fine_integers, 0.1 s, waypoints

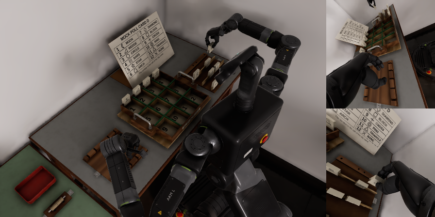R 537 -457 157, 0 0 -100, 98 19 0, 10, tips 15 35 124, 24 60 126, 6 60 125, -10 42 57, -22 41 51. L 255 346 165, 0 0 -100, -54 84 0, 30, tips 15 -25 124, 24 -70 125, 7 -69 125, -10 -41 66, -22 -39 60. Base. Camera -261 634 1150, 48 -42 -77, -66 -75 1
53695,-45697,15677,19943,24235,-21,1027,1465,3468,12436,2395,5968,12556,578,6022,12547,-988,4158,5673,-2162,4117,5149,25519,34641,16510,-8849,30099,-6,2982,1475,-2463,12420,2380,-6959,12512,652,-6930,12516,-1002,-4051,6611,-2162,-3935,5956,0,0,0

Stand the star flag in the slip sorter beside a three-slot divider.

53385,-42312,16625,19955,24281,-42,0,1574,4555,12116,2297,5456,12389,601,5606,12369,-993,4247,5582,-2125,4122,5137,25535,34635,16529,-8851,30088,-20,3021,1489,-2384,12426,2378,-6965,12511,649,-6936,12513,-1007,-4003,6540,-2137,-3937,5968,-11,-23,-3
